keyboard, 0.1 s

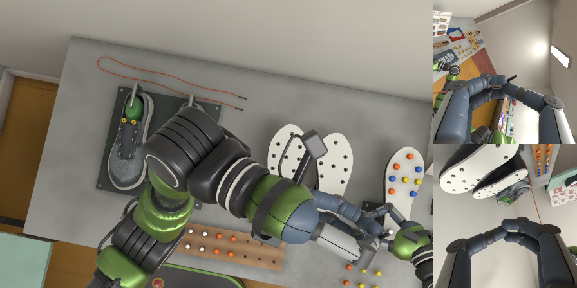R 321 1145 -19, -77 44 45, -57 -17 -80, 0, tips 0 -5 129, 12 4 130, -12 4 131. L 166 532 -37, 91 24 -34, 8 -91 -41, 0, tips 0 4 128, 12 -6 131, -12 -4 130. Base. Camera 1452, -1 99 13, 100 1 0

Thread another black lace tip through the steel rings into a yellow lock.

-
